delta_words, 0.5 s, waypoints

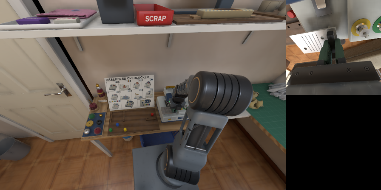R 229 584 402, 0 100 0, 99 0 11, 12. Base. Camera 749, 0 73 68, 100 0 0

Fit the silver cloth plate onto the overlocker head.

R right 13 down 19 away 5 tipaway 0 close 12 B500500500
